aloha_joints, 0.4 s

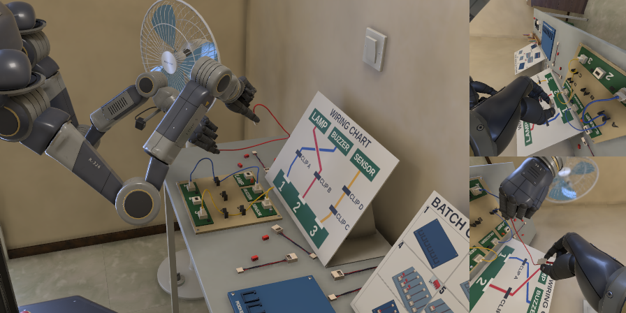R joints 24 55 -29 90 57 -84 -77, 609 -127 275, 70 0 -71, 1 100 0, 2, tips 15 36 125, 16 61 126, 7 45 65, -10 43 57, -21 41 52. L joints -24 26 -2 101 19 -74 -77, 530 -48 157, 72 0 -69, 0 100 0, 2, tips 15 -35 124, 16 -59 126, 7 -45 63, -10 -43 56, -22 -41 51. Torso joints 531. Base. Camera 210 -1248 814, 26 84 -48, 96 -30 1
[-0.412, 0.459, -0.027, 1.768, 0.331, -1.288, -1.348, 0.02, 0.015, -0.035, 0.124, 0.016, -0.059, 0.126, 0.007, -0.045, 0.063, -0.010, -0.043, 0.056, -0.022, -0.041, 0.051, 0.424, 0.961, -0.499, 1.579, 0.989, -1.473, -1.340, 0.02, 0.015, 0.036, 0.125, 0.016, 0.061, 0.126, 0.007, 0.045, 0.065, -0.010, 0.043, 0.057, -0.021, 0.041, 0.052, 0.531, 0.000, 0.000, 0.000]

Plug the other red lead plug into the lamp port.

[-0.440, 0.387, -0.054, 1.590, 0.358, -1.075, -1.392, 0.00, 0.016, -0.050, 0.119, 0.018, -0.044, 0.120, 0.007, -0.045, 0.063, -0.010, -0.043, 0.056, -0.021, -0.042, 0.052, 0.354, 0.935, -0.538, 1.571, 0.918, -1.405, -1.297, 0.00, 0.016, 0.044, 0.123, 0.017, 0.053, 0.124, 0.007, 0.045, 0.065, -0.010, 0.043, 0.057, -0.021, 0.041, 0.052, 0.531, 0.000, 0.000, 0.000]
